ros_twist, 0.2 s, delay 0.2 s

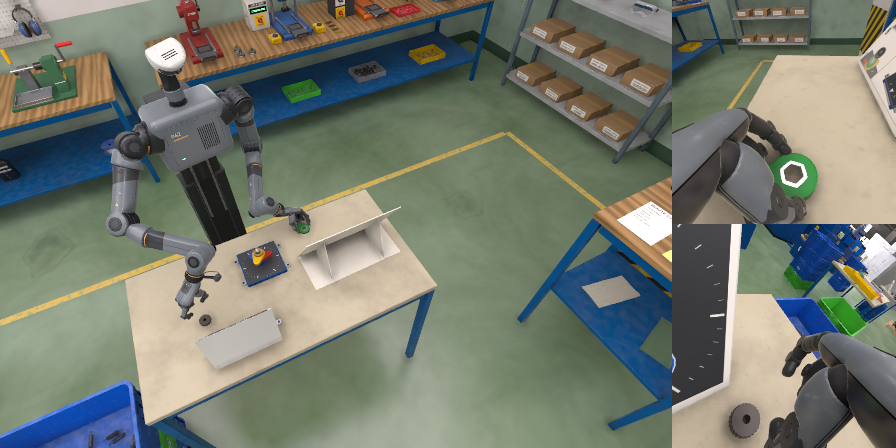R 563 -314 119, 0 1 -100, 30 -95 -1, 30, tips 17 15 108, 27 78 109, 6 44 75, -13 40 67. L 399 256 14, 51 9 -85, 30 -95 8, 29, tips 16 -16 123, 26 -79 125, 6 -44 67, -13 -41 60. Base. Camera 1440 -242 1415, -53 35 -77, 59 81 -4

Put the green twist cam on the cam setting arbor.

right_twist: {linear: {x: 0.000, y: 0.000, z: 0.000}, angular: {x: 0.00, y: 0.00, z: 0.00}}
right_gripper: {position: 0.030}
right_thumb: {thumb_x: 0.000, thumb_y: 0.000, thumb_z: 0.000}
right_index: {index_x: 0.000, index_y: 0.000, index_z: 0.000}
right_middle: {middle_x: 0.000, middle_y: 0.000, middle_z: 0.000}
right_ring: {ring_x: 0.000, ring_y: 0.000, ring_z: 0.000}
left_twist: {linear: {x: -0.001, y: 0.001, z: 0.083}, angular: {x: 0.00, y: 0.00, z: 0.00}}
left_gripper: {position: 0.015}
left_thumb: {thumb_x: 0.000, thumb_y: 0.000, thumb_z: 0.000}
left_index: {index_x: 0.000, index_y: 0.000, index_z: 0.000}
left_middle: {middle_x: 0.000, middle_y: -0.005, middle_z: -0.007}
left_ring: {ring_x: -0.001, ring_y: -0.004, ring_z: -0.007}
cmd_vel: {linear: {x: 0.000, y: 0.000}, angular: {z: 0.00}}
